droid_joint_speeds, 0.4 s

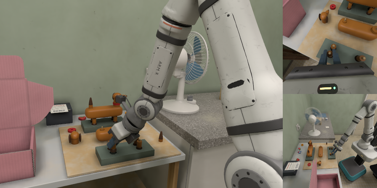R joints 10 21 138 147 20 18, 541 -44 71, 62 8 -78, 12 -99 0, 17. Torso joints 449. Camera -6 389 445, 67 -69 -26, -70 -71 5

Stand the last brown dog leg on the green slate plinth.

[0.00, 0.03, 0.01, 0.11, 0.05, -0.12, 1.00, 0.000]
